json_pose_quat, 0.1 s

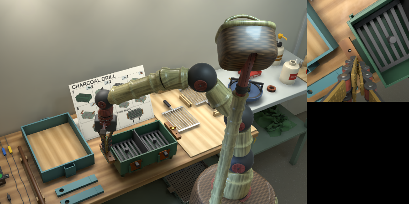R 481 374 983, 0 0 -100, -63 -78 0, 2. Base. Camera -554 1023 2216, 59 -52 -62, -63 -77 5
{"arm": {"position": [0.481, 0.374, 0.983], "rotation": [0.000, 0.943, -0.333, 0.001], "gripper": 0.002}, "base": [0.000, 0.000, 0.000]}

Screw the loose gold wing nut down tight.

{"arm": {"rotation": [0.001, 0.814, -0.580, 0.000], "gripper": 0.000}}
